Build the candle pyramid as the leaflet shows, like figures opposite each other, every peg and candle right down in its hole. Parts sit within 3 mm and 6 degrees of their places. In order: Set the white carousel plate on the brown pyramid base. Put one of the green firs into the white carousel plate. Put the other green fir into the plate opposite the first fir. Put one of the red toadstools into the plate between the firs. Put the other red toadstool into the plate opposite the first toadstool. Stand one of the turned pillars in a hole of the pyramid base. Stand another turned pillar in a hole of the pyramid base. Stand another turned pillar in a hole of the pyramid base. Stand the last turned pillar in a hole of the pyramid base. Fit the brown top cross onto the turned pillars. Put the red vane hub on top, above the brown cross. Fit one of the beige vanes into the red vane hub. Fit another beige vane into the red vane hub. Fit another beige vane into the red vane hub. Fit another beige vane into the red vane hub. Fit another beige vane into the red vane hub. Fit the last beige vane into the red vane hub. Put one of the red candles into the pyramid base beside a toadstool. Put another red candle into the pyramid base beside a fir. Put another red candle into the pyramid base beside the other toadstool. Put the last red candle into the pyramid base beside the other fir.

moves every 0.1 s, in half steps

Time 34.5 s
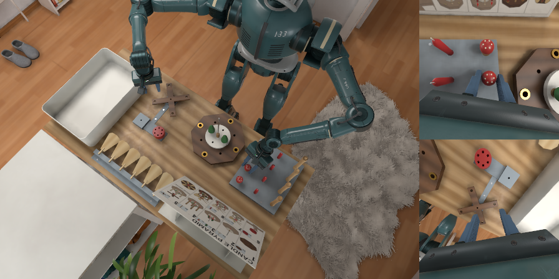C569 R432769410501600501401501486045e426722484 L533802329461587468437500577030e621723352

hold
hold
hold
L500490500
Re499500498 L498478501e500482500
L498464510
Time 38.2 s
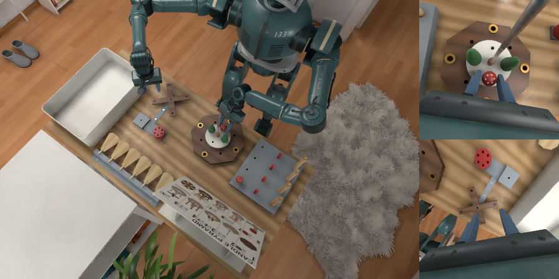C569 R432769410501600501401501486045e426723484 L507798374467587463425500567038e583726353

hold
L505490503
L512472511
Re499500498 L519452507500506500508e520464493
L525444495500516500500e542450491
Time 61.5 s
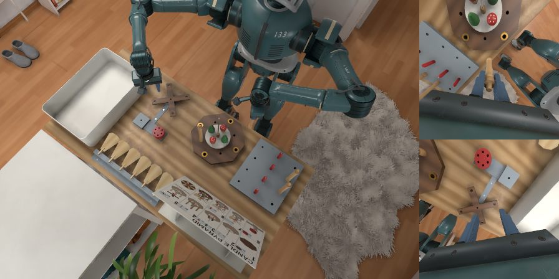C569 R432769410501600501401501486045e426722484 L536768379501600500510500599019e605697355

L398498547e387494512
L396500536e391500520
L392500524e397506525
L397500512e410510527
L405502505
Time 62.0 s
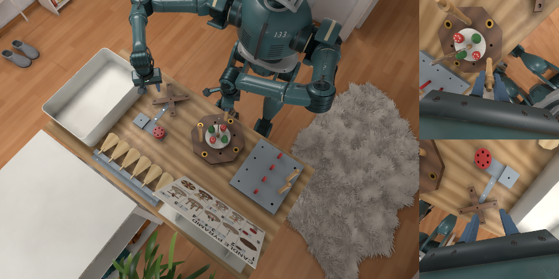C569 R432769410501600501401501486045e426722484 L512767387501600500510500599019e576697360

L436514502
L466524500
L487518498
L497506497
hold
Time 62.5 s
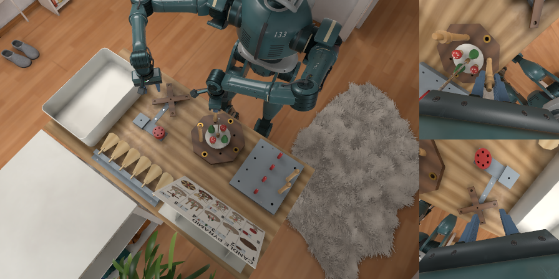C569 R432769410501600501401501486045e426722484 L500771388500600500510500599019e568701363

hold
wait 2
L500506500
L500512500
L500516500
L500512500
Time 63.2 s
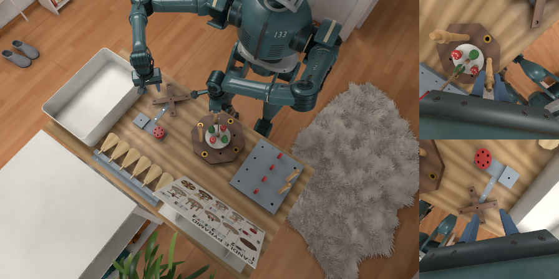C569 R432769410501600501401501486045e426722484 L500773388500600500510500599019e568701363

L500512500
L500514500
L500520500
L500522500
L500516500
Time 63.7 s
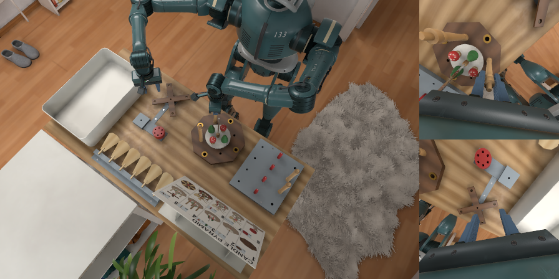C569 R432769410501600501401501486045e426722484 L500777388500600500510500599019e567704362

hold
hold
hold
L501504502500500500513
hold
L500504500
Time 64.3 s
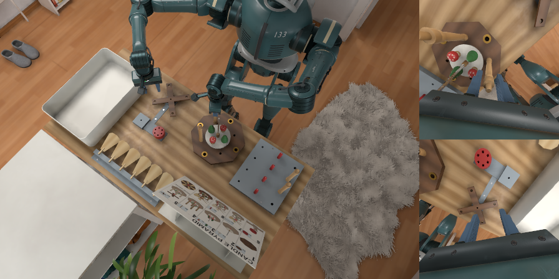C569 R432769410501600501401501486045e426722484 L500778388500600500510500599032e567704362

hold
L500488500
L500468500
L502446496500500500504
L506432492
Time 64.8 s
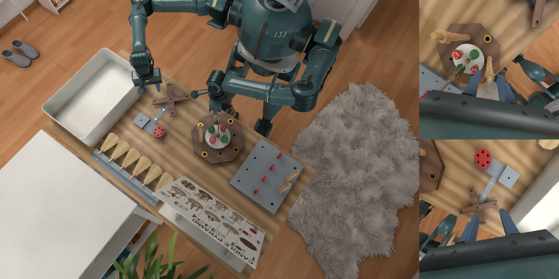C569 R432769410501600501401501486045e426722484 L500770387500600500510500599036e568701363

L523438478
L550460454
L572484436
L582496427
L584500429e593498476
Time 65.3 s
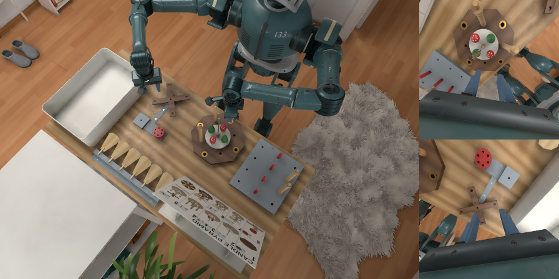C569 R432769410501600501401501486045e426722484 L516763373499600500510500599036e585697357

L582500430
L581498428
L580500424
L576500419
L573500419
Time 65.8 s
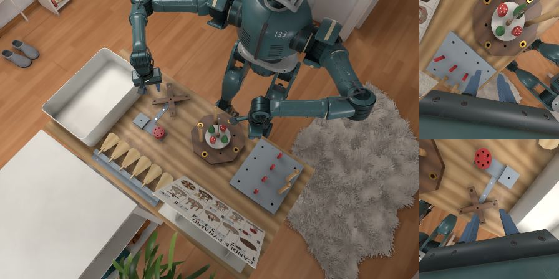C569 R432769410501600501401501486045e426722484 L537763353499600500510500599036e609700354

L569500415
L567500412e555512506
L562500410e545510506
L557498407e534510505
L556500405e524510503
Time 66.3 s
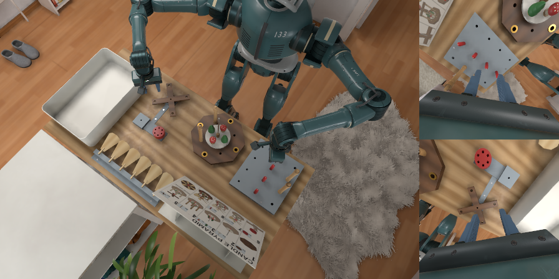C569 R432769410501600501401501486045e426722484 L552763332499600500510500599036e623703355

L556502405
L554502406
L552500410
L543498424
L530500443
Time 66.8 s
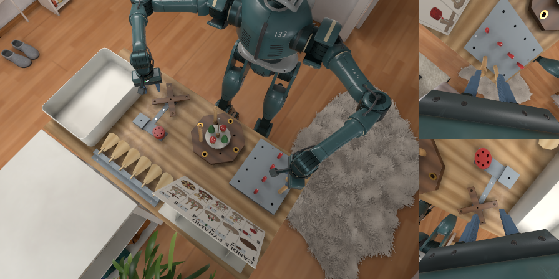C569 R432769410501600501401501486045e426722484 L567763308499600500510500599036e625706355

L517500467
L507500486
hold
hold
hold
L500514503
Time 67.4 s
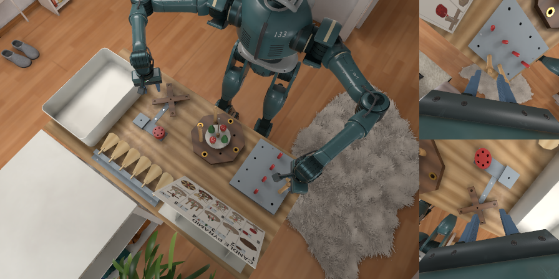C569 R432769410501600501401501486045e426722484 L568763305499600500510500599036e624707354

L501530504
L501546502
L500548500
L500546500
L501538502
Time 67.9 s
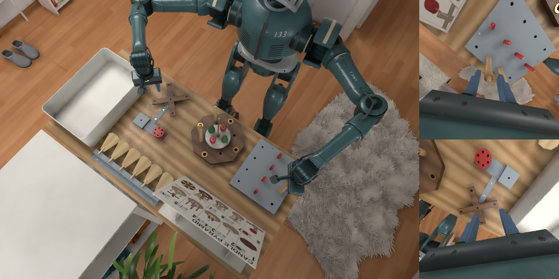C569 R432769410501600501401501486045e426722484 L568773305499600500510500599036e625711354

L501526502
L500516500
hold
hold
hold
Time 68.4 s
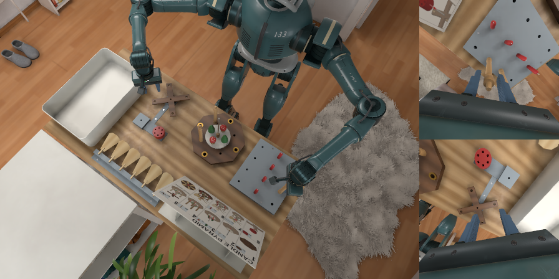C569 R432769410501600501401501486045e426722484 L568777305499600500510500599036e625713354

L500500500500500500464
hold
hold
hold
hold
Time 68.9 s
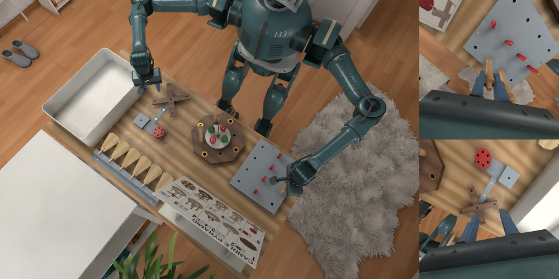C569 R432769410501600501401501486045e426722484 L568777305499600500510500599019e625713354

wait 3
L500494500
L500486500
L500478500
L496476501e496484501
L483468504
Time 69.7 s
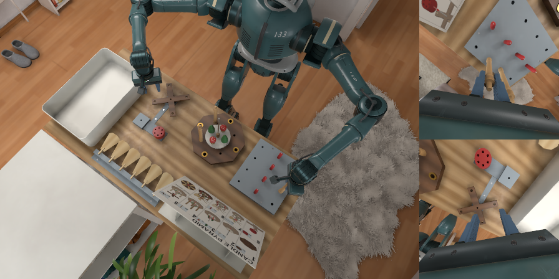C569 R432769410501600501401501486045e426722484 L568774305499600500510500599019e625711354

L464464507
L431474514
L402490523
L393498538
L399498552
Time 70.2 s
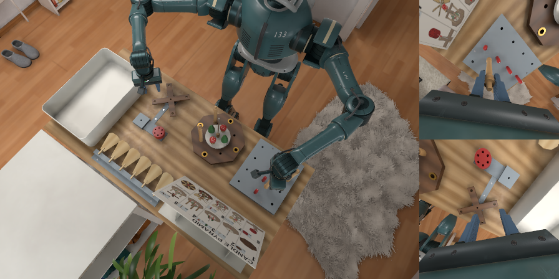C569 R432769410501600501401501486045e426722484 L552768309500600500510500599019e611708352

L407496566e445488500
L412498575e447484503
L413498580
L416498580
L416498580
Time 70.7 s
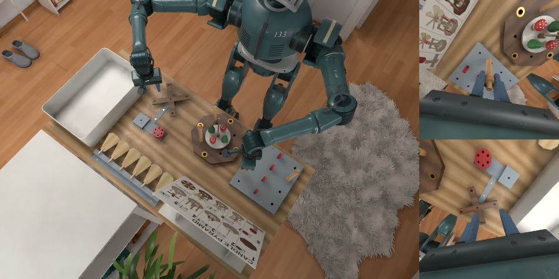C569 R432769410501600501401501486045e426722484 L525768329500600500510500599019e596705353

L417498579
L420498576
L428500570
L449512549
L472522526
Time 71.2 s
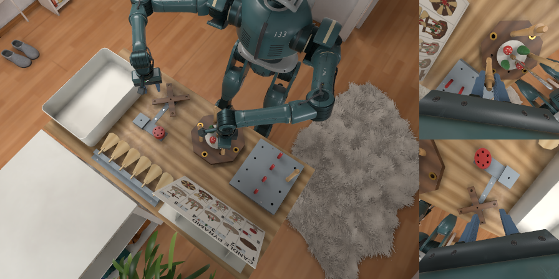C569 R432769410501600501401501486045e426722484 L506768348500600500510500599019e580705356

L489518509
L497508503
hold
hold
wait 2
L500506503
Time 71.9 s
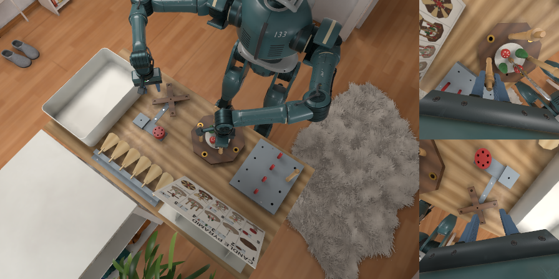C569 R432769410501600501401501486045e426722484 L505771349500600500510500599019e579707356

L501512504
L501514504
L501512502
L500512500
L500514500
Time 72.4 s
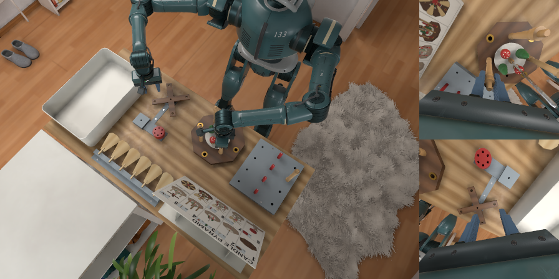C569 R432769410501600501401501486045e426722484 L505774349500600500510500599019e579708356

L500518500
L501522502
L501516502
hold
hold
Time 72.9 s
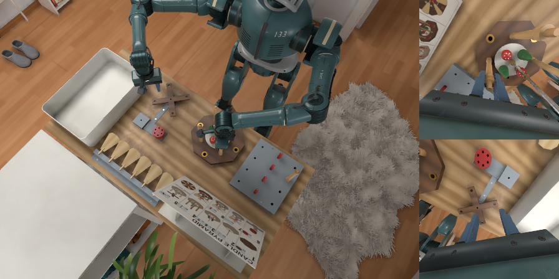C569 R432769410501600501401501486045e426722484 L505777349499600500510500599019e579710356

L500504500500502500513
hold
hold
hold
L500486500
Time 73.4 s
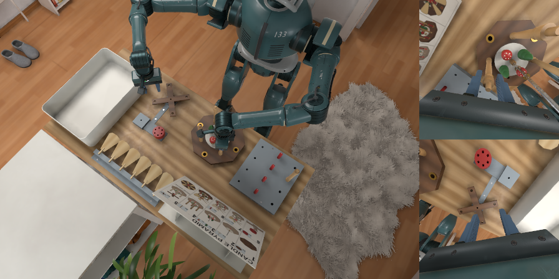C569 R432769410501600501401501486045e426722484 L505778349499600500511500599032e579710356

L500464500e501476504
L503442497500500500504
L512430495
L535440483
L571466469
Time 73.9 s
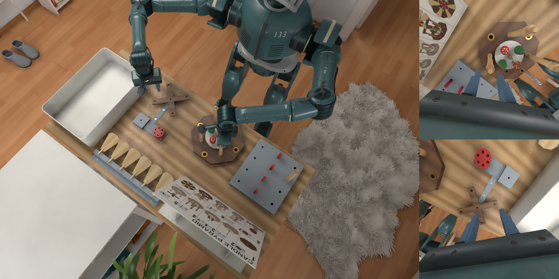C569 R432769410501600501401501486045e426722484 L507765349499600500511500599036e583703356

L597486457502498499500
L606498454
L606500452
L607502453e599500499
L607502453
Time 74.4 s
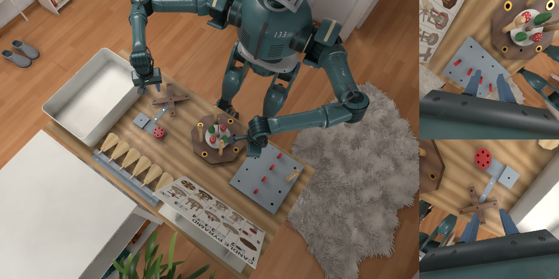C569 R432769410501600501401501486045e426722484 L535763336499600500510500599036e608702353

L606500454
L604500453
L606500454
L606500454
L601500455e566508522
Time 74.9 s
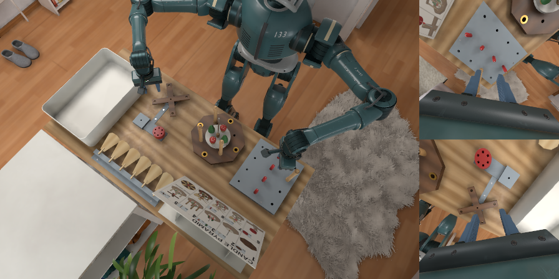C569 R432769410501600501401501486045e426722484 L563763324499600500510500599036e631706357

L587500460
L562500471
L538500483
hold
hold
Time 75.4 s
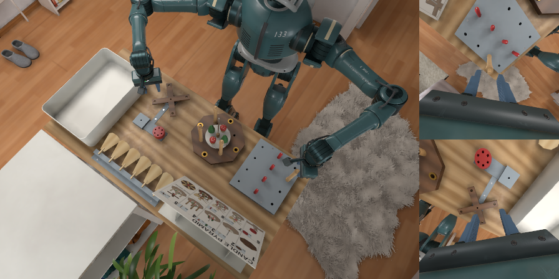C569 R432769410501600501401501486045e426722484 L578763318499600500510500599036e640707360

hold
hold
L500516500
L501532502
L501546502
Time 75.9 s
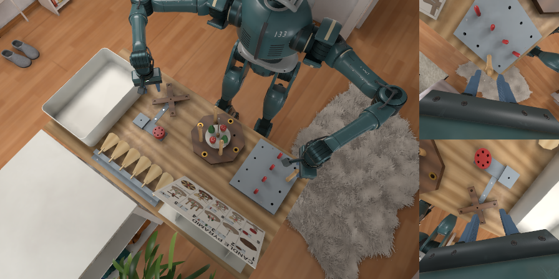C569 R432769410501600501401501486045e426722484 L578766318500600500510500599036e639708360

L500548500
L501546502
L501540502
L500528500
L500518500
